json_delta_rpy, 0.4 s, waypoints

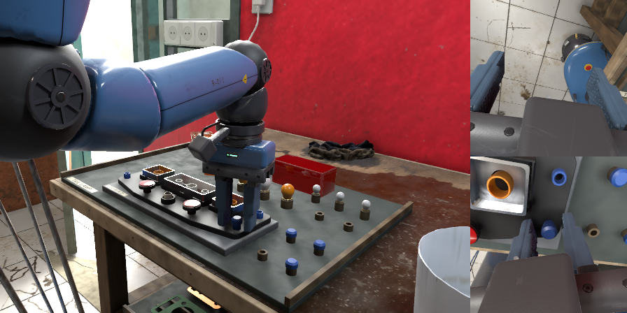R 315 -183 49, 0 0 -100, 26 -97 0, 31. L 406 444 146, 0 0 -100, 0 -100 0, 94. Base. Camera -123 -510 320, 76 58 -30, 61 -79 3

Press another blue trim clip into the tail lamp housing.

{"right": {"position": {"x": -0.3, "y": -3.0, "z": 30.1}, "rotation": {"roll": 0.0, "pitch": 0.0, "yaw": -0.5}}, "left": {"position": {"x": -0.2, "y": -0.1, "z": -0.3}}, "base": {"forward": -0.1, "left": 0.0, "turn_left": 0.0}}
